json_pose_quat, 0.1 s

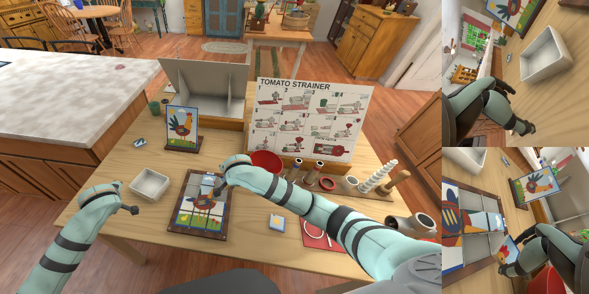R 455 -140 77, -2 -19 -98, 98 18 -5, 32, tips 13 8 105, 13 67 105, 5 38 52. L 466 253 71, 5 33 -94, -100 3 -4, 46, tips 13 1 104, 13 -80 105, 5 -37 62. Base. Camera 103 -19 644, 67 -17 -72, -23 -97 1
{"right": {"position": [0.455, -0.140, 0.077], "rotation": [0.055, 0.636, 0.766, -0.078], "gripper": 0.032, "thumb": [0.013, 0.008, 0.105], "index": [0.013, 0.067, 0.105], "middle": [0.005, 0.038, 0.052]}, "left": {"position": [0.466, 0.253, 0.071], "rotation": [0.133, -0.687, 0.707, 0.103], "gripper": 0.046, "thumb": [0.013, 0.001, 0.104], "index": [0.013, -0.080, 0.105], "middle": [0.005, -0.037, 0.062]}, "base": [0.000, 0.000, 0.000]}

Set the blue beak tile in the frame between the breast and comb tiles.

{"right": {"position": [0.475, -0.130, 0.066], "rotation": [0.072, 0.746, 0.653, -0.110], "gripper": 0.017, "thumb": [0.013, 0.018, 0.104], "index": [0.014, 0.056, 0.104]}, "left": {"position": [0.489, 0.305, 0.067], "rotation": [0.128, -0.710, 0.683, 0.118]}, "base": [0.000, 0.000, 0.001]}
